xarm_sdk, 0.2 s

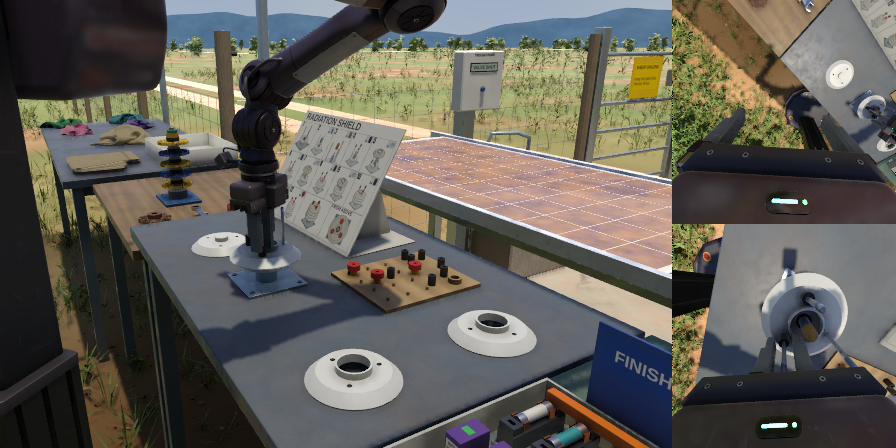R 317 -151 94, 0 0 -100, 98 -18 0, 24. L 461 317 443, 0 0 -100, 0 -100 0, 110. Base. Camera -511 -593 440, 89 32 -32, 34 -94 0
right.set_servo_cartesian([317.2, -150.8, 94.2, -179.7, 0.0, 79.9])
right.set_gripper_position(183)
left.set_servo_cartesian([461.4, 317.2, 443.3, 179.9, 0.1, 0.0])
left.set_gripper_position(850)
base.move(0.0, 0.0, 0.0)

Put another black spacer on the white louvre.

right.set_servo_cartesian([317.4, -150.6, 103.7, -179.8, 0.0, 79.9])
left.set_servo_cartesian([461.4, 317.4, 443.3, 180.0, 0.1, 0.0])
